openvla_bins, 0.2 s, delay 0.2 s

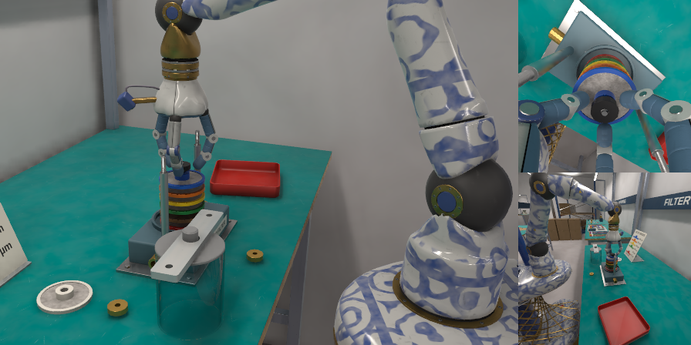R -133 -17 882, -4 93 37, 11 -36 93, 38, tips 0 -27 146, 23 13 146, -23 13 147. Base. Camera 475, 5 -93 -36

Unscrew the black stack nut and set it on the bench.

128 129 128 125 207 159 62 128 129 128 126 127 129 131 126 128 128 128 128
